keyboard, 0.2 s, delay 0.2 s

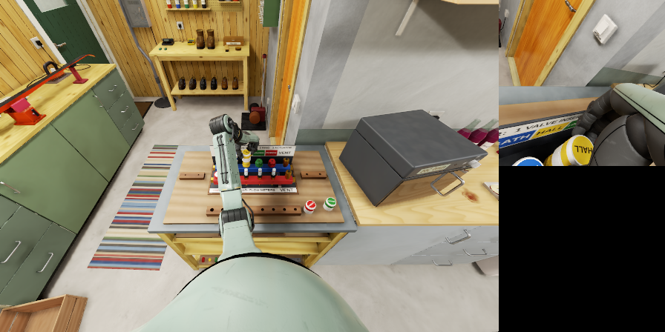R -15 627 630, 1 100 0, 76 -1 65, 35, tips 20 28 148, 31 82 150, 8 82 150, -13 51 68. Base. Head 7 49. Camera 1680, 0 75 66, 100 0 0

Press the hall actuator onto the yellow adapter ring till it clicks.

> f7 s1 x15
